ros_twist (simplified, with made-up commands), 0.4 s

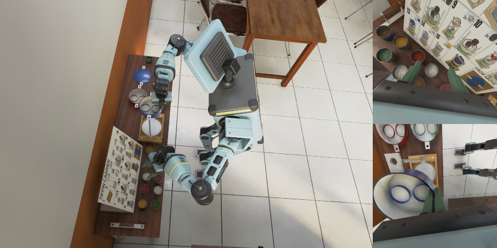R 438 33 278, 0 -1 -100, -99 -15 0, 3. L 490 386 124, 50 30 -81, 50 -87 -1, 67. Base. Camera 383 841 1586, -7 -47 -88, -99 -4 10

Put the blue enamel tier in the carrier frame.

right_twist: {linear: {x: -0.001, y: 0.001, z: -0.038}, angular: {x: 0.00, y: 0.00, z: 0.00}}
right_gripper: {position: 0.000}
left_twist: {linear: {x: 0.000, y: 0.000, z: 0.000}, angular: {x: 0.00, y: 0.00, z: 0.00}}
left_gripper: {position: 0.067}
cmd_vel: {linear: {x: 0.000, y: 0.000}, angular: {z: 0.000}}
